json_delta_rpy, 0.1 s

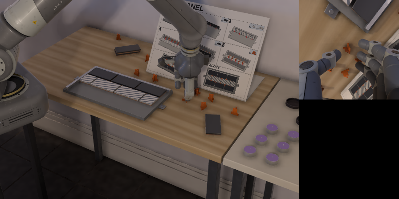R 646 -131 51, 12 17 -98, 56 80 21, 35, tips 0 -30 176, 30 28 178, 0 28 178, -30 28 178. Base. Camera -239 -1129 906, 49 67 -56, 80 -60 -2

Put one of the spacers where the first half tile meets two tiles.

{"arm": {"position": {"x": -0.5, "y": 0.1, "z": -2.6}, "grip": 0.22, "thumb": {"thumb_x": 0.0, "thumb_y": 2.1, "thumb_z": -0.7}, "index": {"index_x": 0.0, "index_y": -2.2, "index_z": -0.2}, "middle": {"middle_x": 0.0, "middle_y": -1.8, "middle_z": -0.3}}}
